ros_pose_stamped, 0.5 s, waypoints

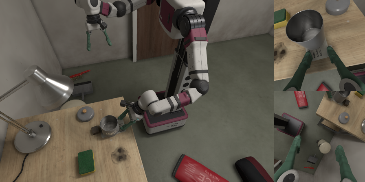R 507 86 1138, -1 28 -96, 98 20 5, 100. L 473 429 899, 65 0 -76, -1 -100 0, 45. Camera 524 856 1690, -18 -60 -78, -96 27 1
right_pose: {position: {x: 0.5066, y: 0.0863, z: 1.1375}, orientation: {x: -0.622, y: -0.770, z: -0.109, w: 0.094}}
right_gripper: {position: 0.1000}
left_pose: {position: {x: 0.4725, y: 0.4294, z: 0.8992}, orientation: {x: 0.937, y: -0.003, z: 0.348, w: 0.001}}
left_gripper: {position: 0.0455}

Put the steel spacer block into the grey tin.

right_pose: {position: {x: 0.5090, y: 0.0858, z: 1.1365}, orientation: {x: -0.622, y: -0.770, z: -0.109, w: 0.095}}
left_pose: {position: {x: 0.4704, y: 0.4084, z: 0.8930}, orientation: {x: 0.939, y: -0.002, z: 0.343, w: 0.004}}
left_gripper: {position: 0.0456}
